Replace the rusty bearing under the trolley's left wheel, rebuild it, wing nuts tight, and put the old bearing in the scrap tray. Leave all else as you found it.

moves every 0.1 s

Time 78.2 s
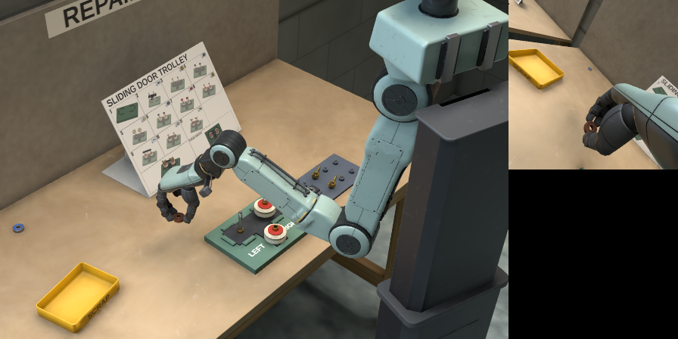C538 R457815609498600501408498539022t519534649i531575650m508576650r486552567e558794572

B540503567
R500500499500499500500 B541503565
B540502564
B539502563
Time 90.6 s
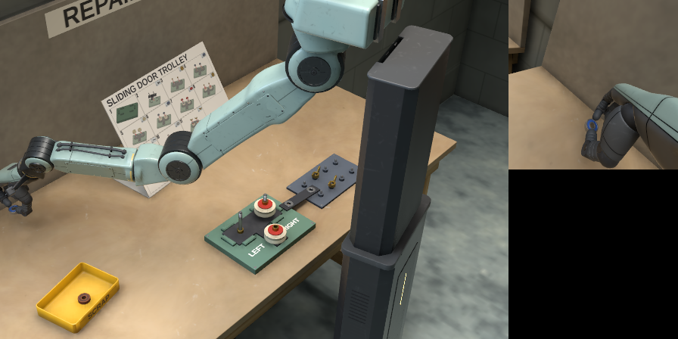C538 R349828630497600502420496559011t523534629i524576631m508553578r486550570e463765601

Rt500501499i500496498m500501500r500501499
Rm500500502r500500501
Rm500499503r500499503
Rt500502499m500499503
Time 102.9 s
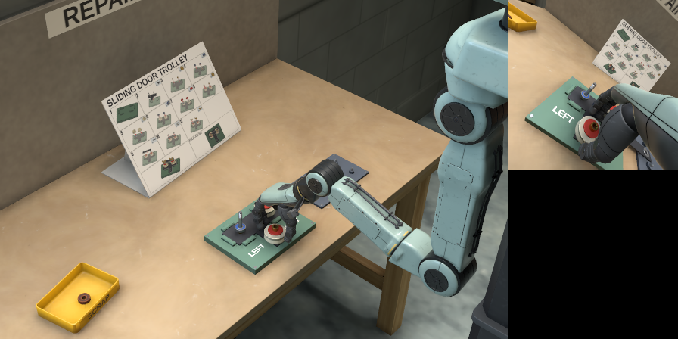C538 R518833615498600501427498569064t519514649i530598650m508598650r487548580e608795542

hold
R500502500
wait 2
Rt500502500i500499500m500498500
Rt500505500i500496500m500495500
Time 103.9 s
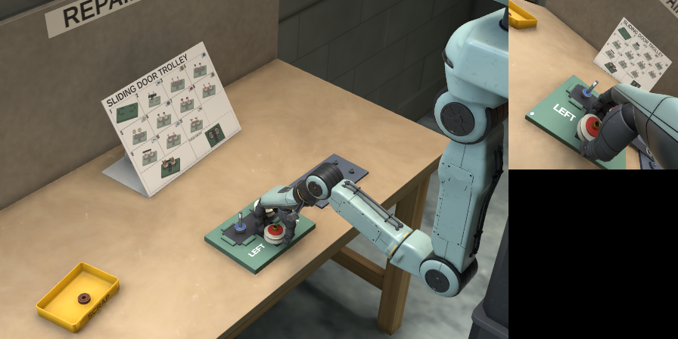C538 R518836616498600501427498569054t519519649i530593650m508592650r487548580e608795542

Rt500499500i500498500m500499500
Rt500505499i500498499m500498499
Rt501510499i500496499m500496499r500500497
Rt501514498i500494499m500494498r500500496
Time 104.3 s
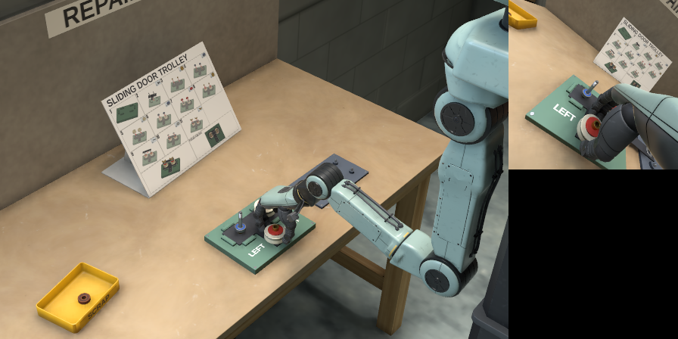C538 R518836616498600501427498569051t519520649i531590650m508590650r487548579e608795542

hold
Rt501514498i499493499m500493498r500500497
Rr500500497
Rr500500497
Rr500501497
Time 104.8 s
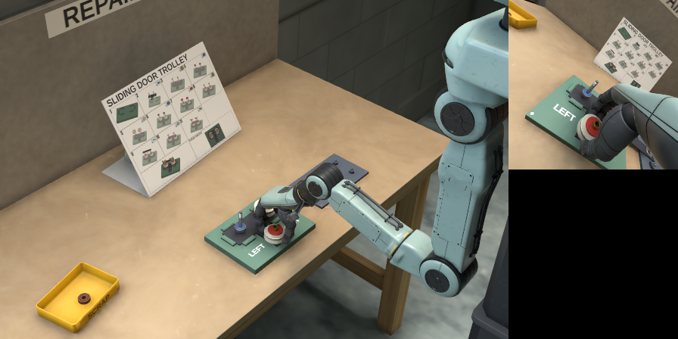C538 R518836616498600501427498569050t520521648i531590650m508590650r487548573e608795542

R500499500r500501497
R500494500
R500487500r500501497
R500479500500499499500
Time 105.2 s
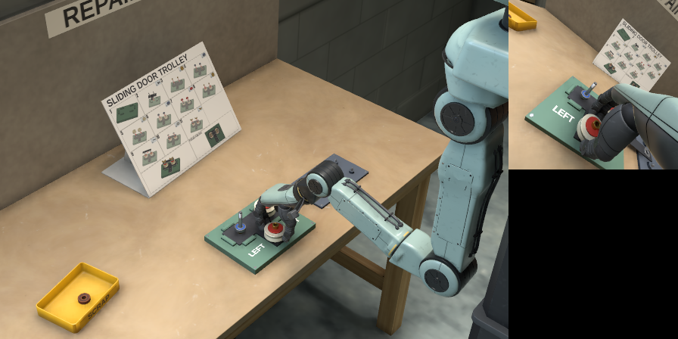C538 R518833616498600501427498569050t520521648i531590650m508590650r487550570e608795542

R500472500
R500468500r499502499
R497469501
R486476503
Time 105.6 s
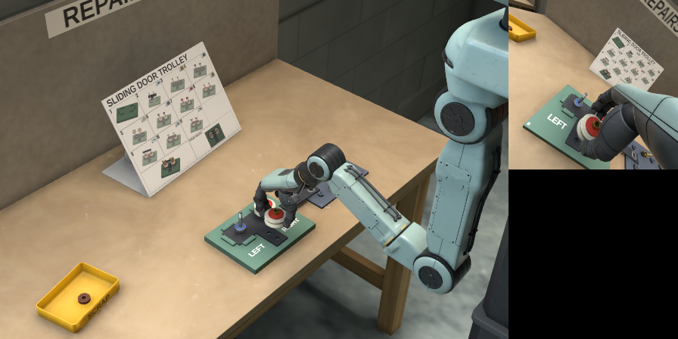C538 R518820616499600502427498568050t520521648i531590650m508590650r486552568e604795545

R472483506
R460491508
R455498510
R463503508
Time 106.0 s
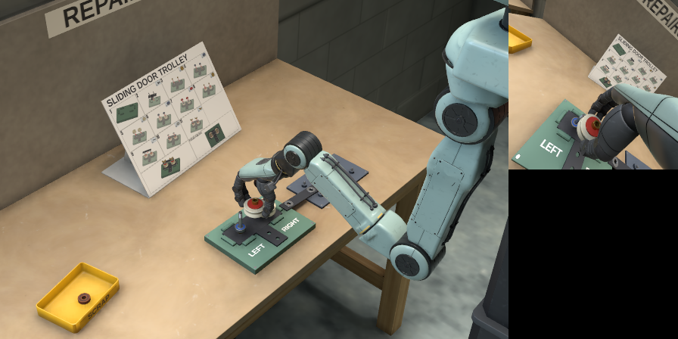C538 R502816619500600501427499568050t520521648i531590650m508590650r486552568e591794555

R475507505
R488509502
R497509500
R501506500
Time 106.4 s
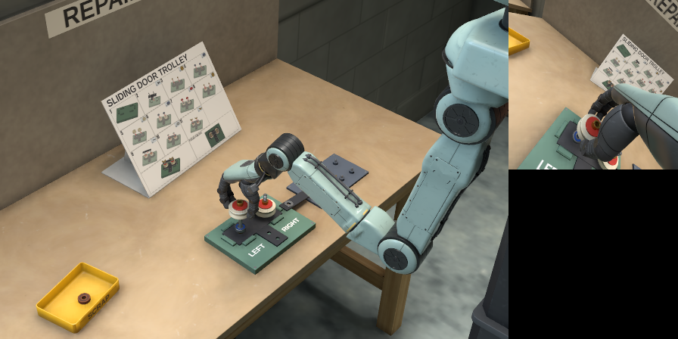C538 R495819620500600501427499568050t520521648i531590650m508590650r486552568e587793557

hold
hold
hold
R500502500
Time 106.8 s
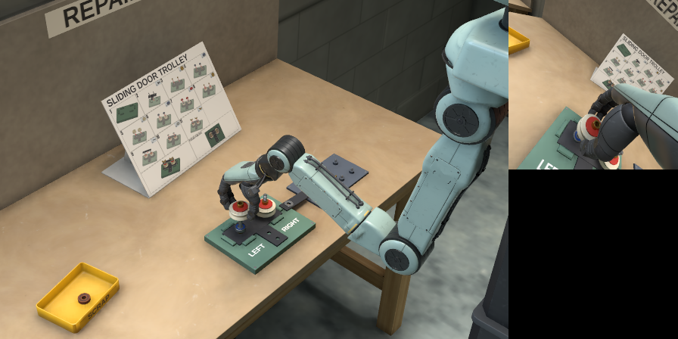C538 R495820621499600501427498568050t520521648i531590650m508590650r486552568e588793557

R500503500
R501504501
R501505501
R500506500
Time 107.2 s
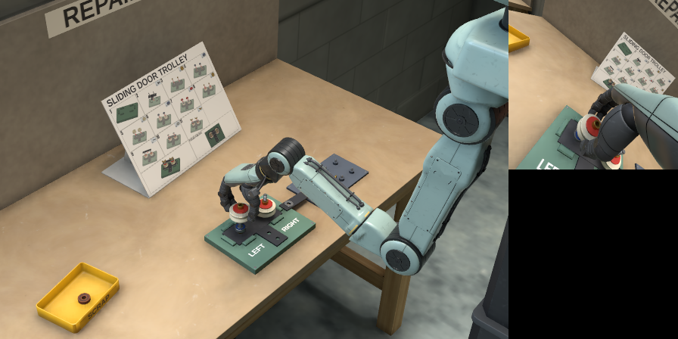C538 R496822621499600501427499568050t520521648i531590650m508590650r486552568e588793556

R500505500
R500505500
R500505500
R500505500
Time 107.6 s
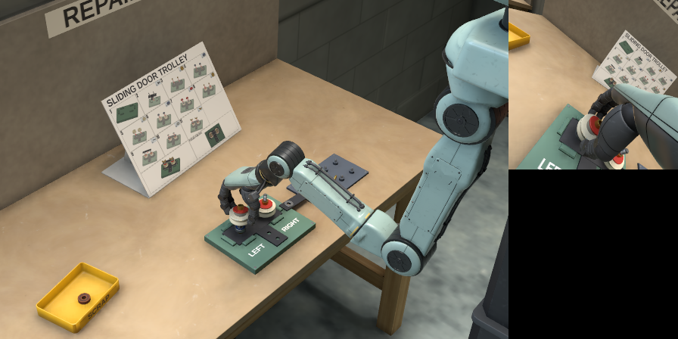C538 R496824621499600501427498568050t520521648i531590650m508590650r486552568e589793556

R500505500
R500505500
R500505500
R500505500
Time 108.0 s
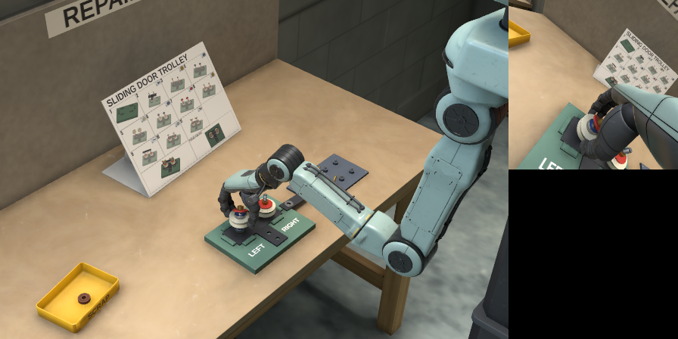C538 R496827621499600501427498568050t520521648i531590650m508590650r486552568e589794556

R500506500
R500509500
R500512500
R501512499
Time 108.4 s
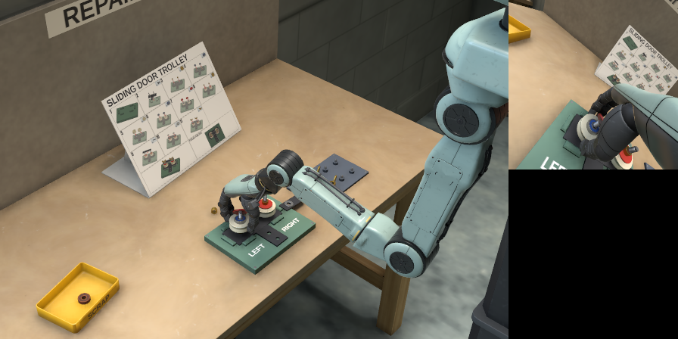C538 R496831621499600501427499568050t520521648i531590650m508590650r486552568e590794555

R501509500
R500506500
hold
hold
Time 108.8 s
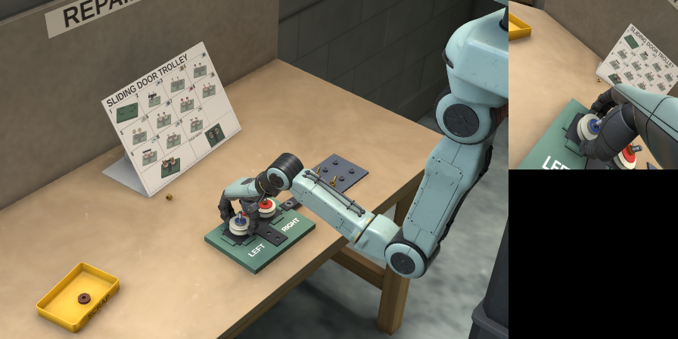C538 R496833621499600501427498568050t520520648i531589650m508589649r486552568e590794555

hold
hold
hold
hold
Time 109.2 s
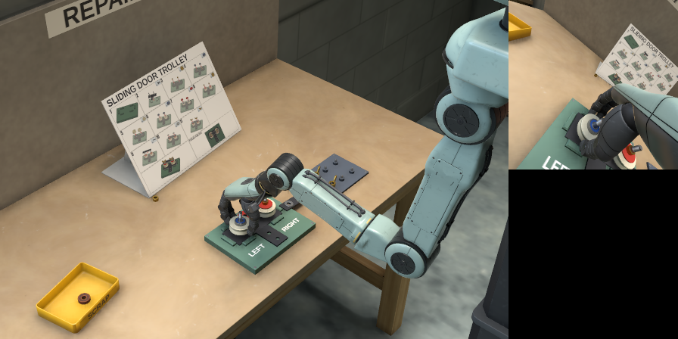C538 R496833621499600502427498568050t520520648i531589650m508589649r486552568e591794555

hold
R500501499
hold
R501500499
R502500500
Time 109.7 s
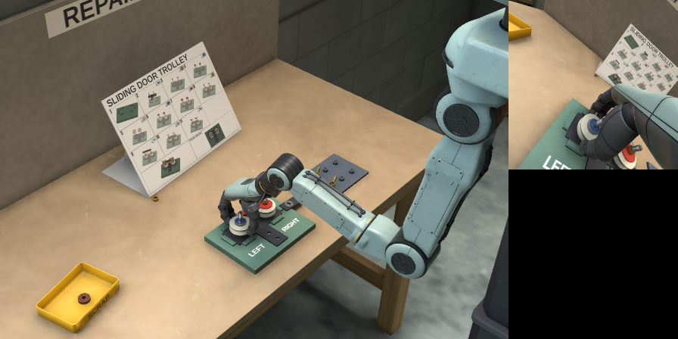C538 R496833620499600502427498568050t520520648i531590650m508590649r486552568e591794555

R502500502
R501500502
R500500502
R499500502t498513498i499493499m500494499
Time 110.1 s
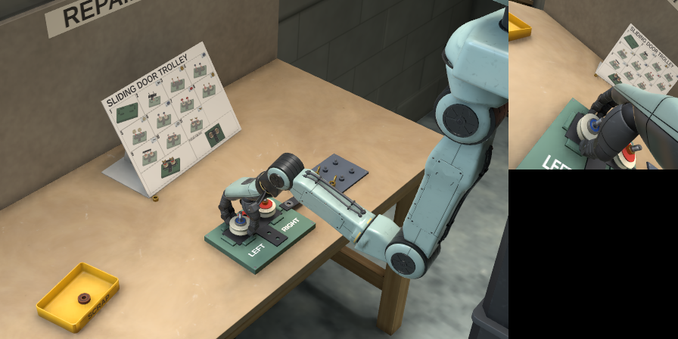C538 R496833621499600501427498568050t521520649i531590650m508590649r486552568e591794555

R498500502
R498500501
R499500500
R500500499
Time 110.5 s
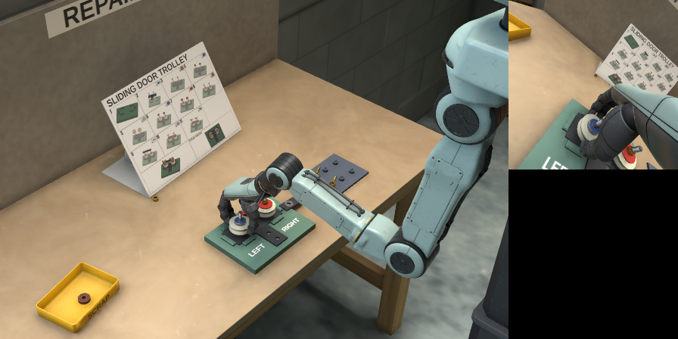C538 R495833621499600501427499568050t519520648i531589650m508590650r486552568e590794555

hold
R501501500
R501501501t502514498
hold
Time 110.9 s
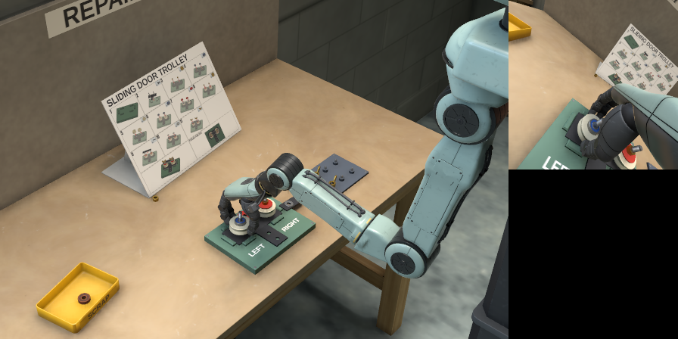C538 R495833621499600502427498568050t518520648i531589650m508590650r486552568e591794555

hold
hold
R500500499
hold
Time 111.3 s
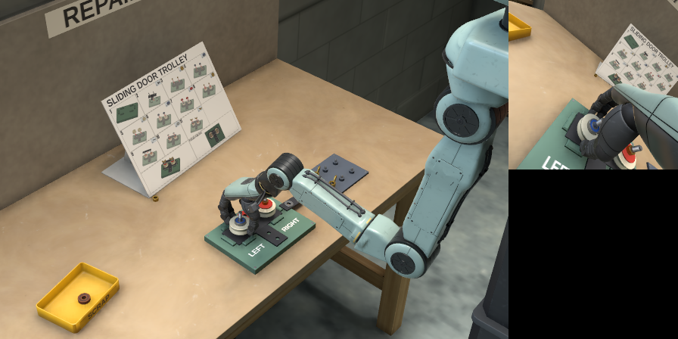C538 R496833621499600502427498568050t519520648i531589650m508590650r486552568e591794555

R499500498
R498500498
R499500498
R501500498
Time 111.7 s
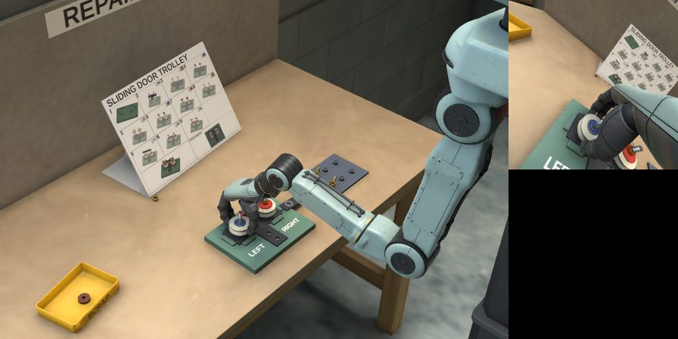C538 R495833620499600502427498568050t519521648i531589650m508590650r486552568e591794555

hold
R501500500
R501500501
R500500502
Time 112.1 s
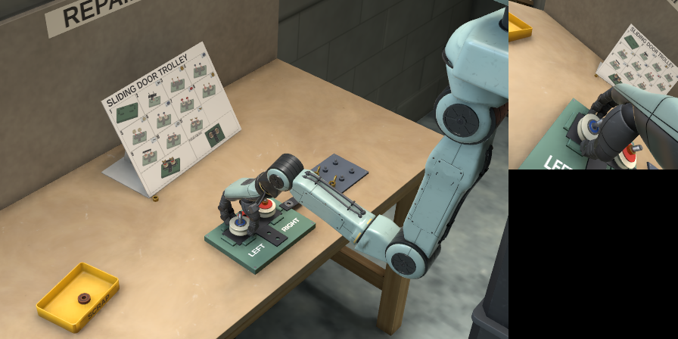C538 R496833620499600502427498568050t519521648i531590650m508590650r486552568e591794554

hold
hold
hold
Rt501507499i499497499m500497499
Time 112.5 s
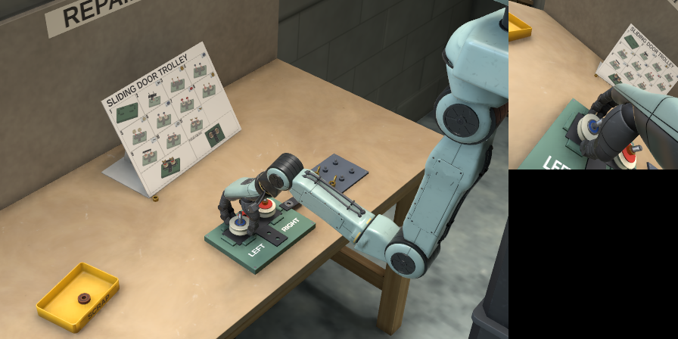C538 R495833620499600501427498568050t519520648i531589650m508590650r486552568e591794555

Rt499500500i500499500m500499500
Rt500499500i500501500m500501500
hold
Rt500499500i500501500m500501500
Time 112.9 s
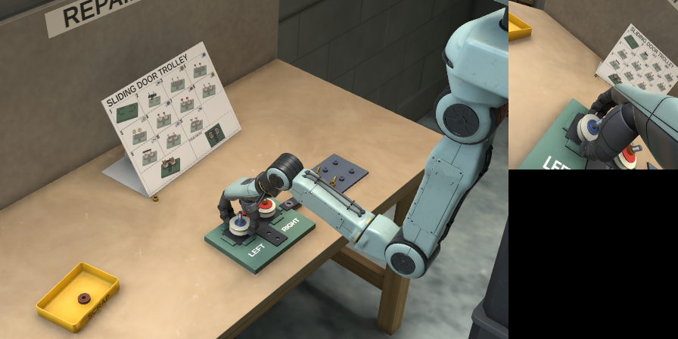C538 R495833620499600501427498568053t519518648i531591650m508591650r486552568e591794555

Ri500502500m500502500
Rt500496500i500505500m500506500r500500501
Rt500495500i500507500m500507500r500498505
Rm500505500r500499506
R500498500t500499500r500499506
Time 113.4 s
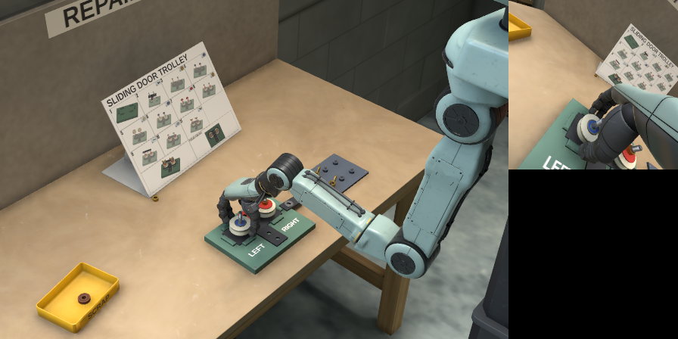C538 R495833620499600501427498568065t519514648i531597650m508598650r486551572e591794555

R500493500r501499506
R500487500r501498505
R500476500r501498504
R500468500r500499502
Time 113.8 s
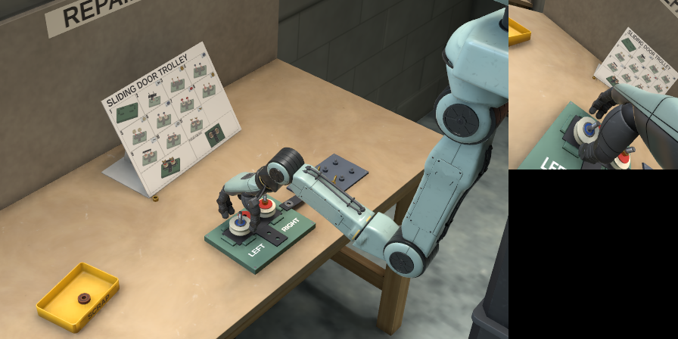C538 R496827620499600502427498568065t519514648i531598650m508598650r487549579e590794555

R500472500
R500482500
R500491500
hold
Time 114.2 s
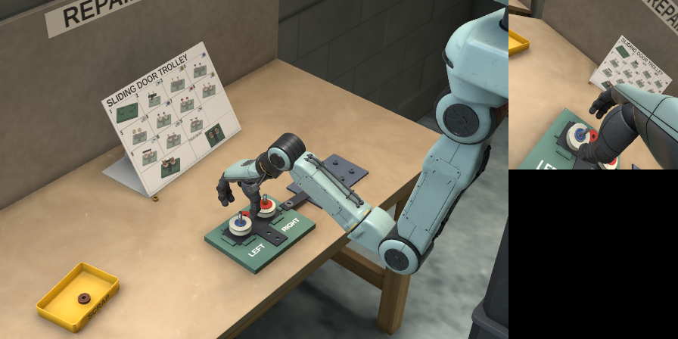C538 R496818620499600502427498568065t519514648i531598650m508598650r487548579e587793557

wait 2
Rt500499500i499501500m500499500
Rt500494501i497508501m499488497
Rt501484501i494518501m498465476
Rt501478500i492519500m499458454
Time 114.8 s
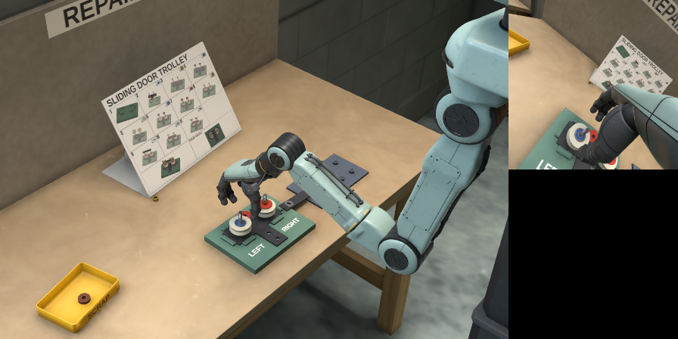C538 R496818620499600501427498568067t519510649i529603651m508590648r487548579e587793557

Rt501483499i493515498m501471448
Rt500488498i495509497m501489466
Rm501499487
Rm500499495
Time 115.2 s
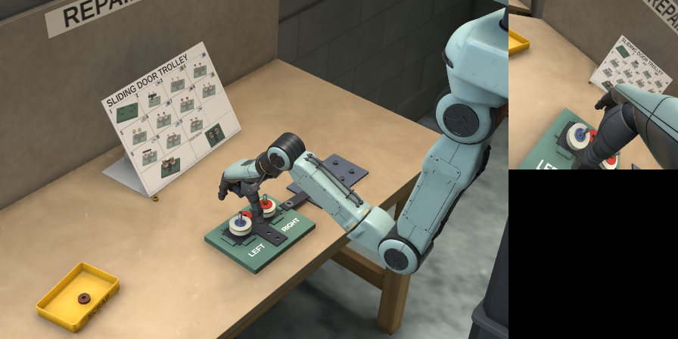C538 R496818620499600501427498568080t520488648i520621650m508553592r487548579e587793557

hold
R500500501t500504501i499497500
R501500504t500507501i499494500
R501500507t500510501i500492500
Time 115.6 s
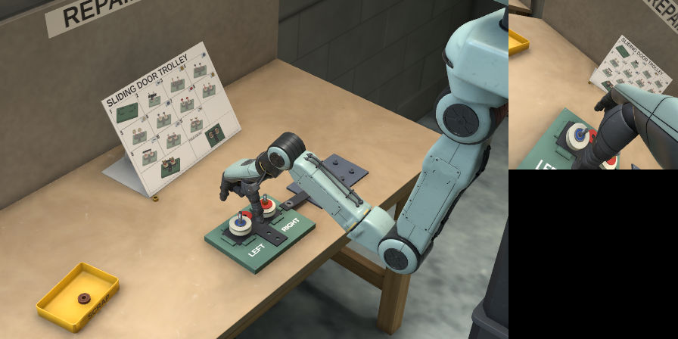C538 R496818621499600501427498568073t520491648i519614651m508552589r487548579e587793557

R501501508501500499500t500510500i500496498
R502501508t500511500
R502500508501500499500t500511500i500496499
R502500509502501499500t500510499i500493500
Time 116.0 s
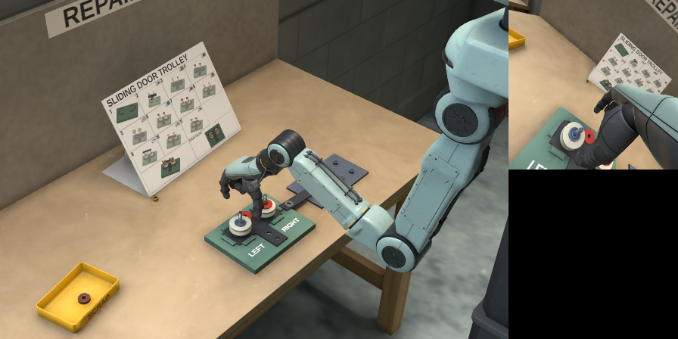C538 R497819625500600502426499568057t520504649i520609650m508552589r487548579e586793559

R502500509t500510495i500490496
R502501508501500499500t501511487i500490490
R502501508t502511482i501490485
R501501508501500499500i502493487
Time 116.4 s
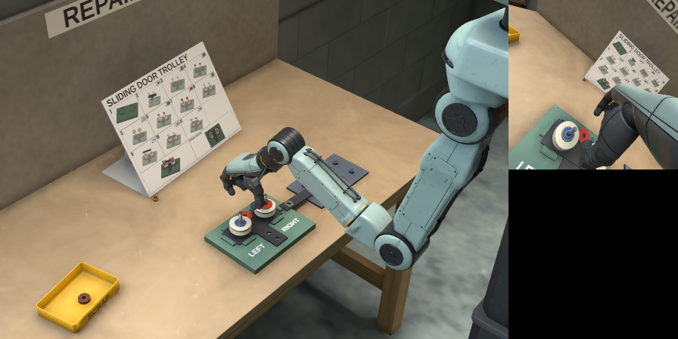C538 R498819629502600504427499568034t521520637i520594640m508552589r487548579e585792560

R501500508501500499500t501504492
R502500509501500499500t500503497i499501502
R502501509502500499500t500504498i499499503m500500498r500500499
R502503509t499498502i500500499m501500500r500500501
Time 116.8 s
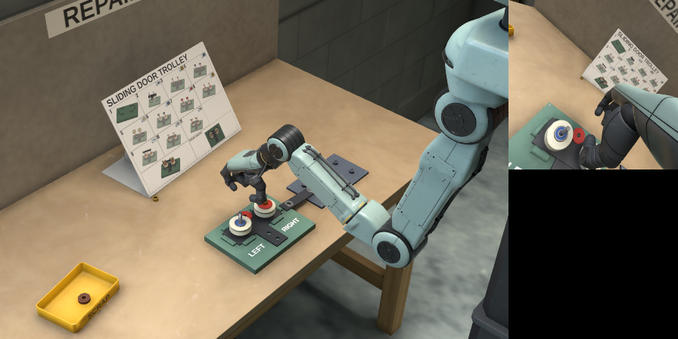C538 R498819632504600506427498568028t522525628i521592636m508552589r487548579e584792561

R502505510501500499500t500500502i501496497m500500499r500500499
R502512509501500499500t500503501i501494496m500500497r500500497
R501523505t500507499i501493498m500500496
R501528501i501495498m500500496r500500496
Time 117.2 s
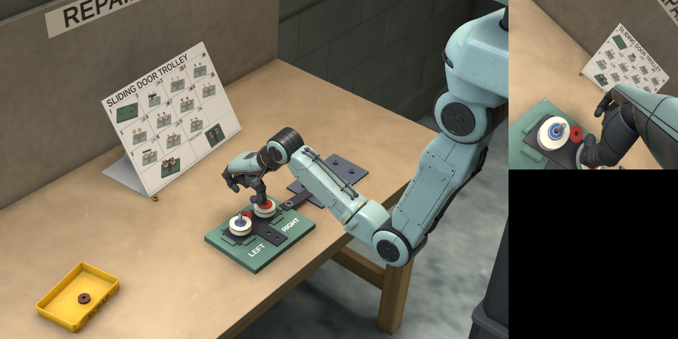C538 R499825636505600507427499568022t522527630i522585632m508552586r487548577e585792562

R501527500t501496499i500504499m500500504r500500503
R500521499t500494499
R500515499
R500508500t500498500
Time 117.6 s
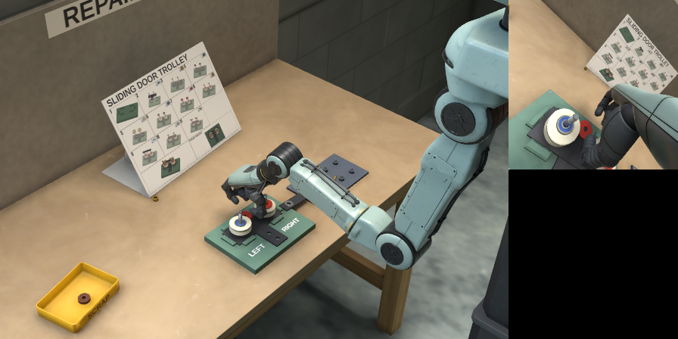C538 R499834636505600507427499568027t522524629i522589631m508552589r487548579e586793560

hold
hold
hold
R500500500
R500502500501500500500
